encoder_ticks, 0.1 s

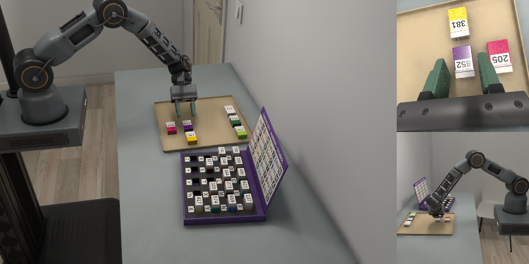R joints -14 52 89 -52 64 -42, 554 -12 62, 1 -73 -68, -100 -2 0, 43. Torso joints 525. Base. Camera 383 -1138 804, 15 79 -59, 98 -18 2
1885,2645,3063,1456,2781,1566,43,525,0,0,2048

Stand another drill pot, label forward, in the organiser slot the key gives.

1884,2666,3051,1454,2776,1574,43,525,0,0,2048
